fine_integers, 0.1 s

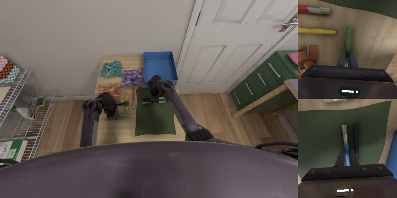R 502 -52 782, 0 0 -100, 100 1 0, 19. L 405 193 781, 0 0 -100, -100 -5 0, 13. Base. Camera 121 -1 1500, 49 -2 -87, -4 -100 0
50177,-5241,78241,22128,22271,-27,1874,40541,19349,78127,22699,-21699,3,1272,0,0,0

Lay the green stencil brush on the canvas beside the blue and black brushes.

50158,-5625,79894,22119,22280,7,1874,40885,18817,79944,22714,-21698,-25,914,7,5,2
